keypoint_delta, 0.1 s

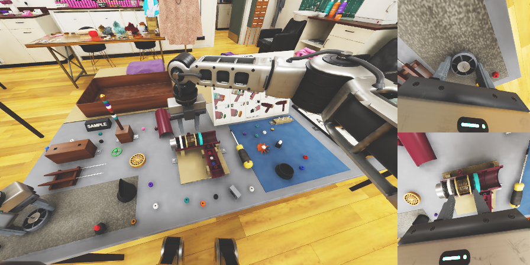R -34 341 340, 2 100 0, 97 -2 24, 43. L -467 444 79, -1 100 0, -52 0 -85, 57. Base. Head 1 47. Camera 457, 0 73 68, 100 0 0

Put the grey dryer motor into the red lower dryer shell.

R500497491512500509481501508 L501484500504499506498499496 B500500500
